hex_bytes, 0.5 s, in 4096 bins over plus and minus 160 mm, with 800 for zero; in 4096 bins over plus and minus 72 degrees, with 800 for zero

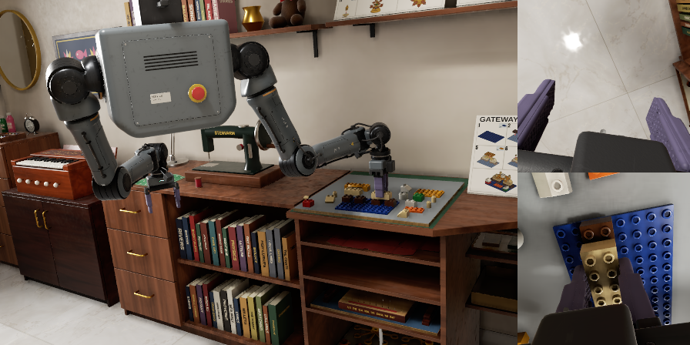R 380 544 1701, 0 100 0, -54 0 -84, 30. L -408 558 1809, 0 100 0, 93 0 36, 94. Base. Camera 1367, -2 25 97, 100 9 0

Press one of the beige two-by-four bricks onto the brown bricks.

7FC8028B6800800800FFF800800800800800800000800800800
